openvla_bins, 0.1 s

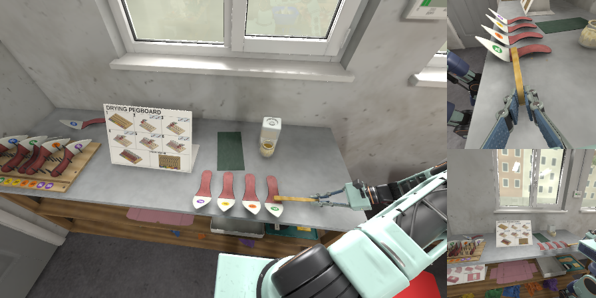R 392 220 781, -79 26 56, 7 -86 51, 13. Base. Head 6 49. Camera 762, 0 -66 -75

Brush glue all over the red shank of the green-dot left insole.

119 127 128 128 128 128 17 128 128 128 128 128
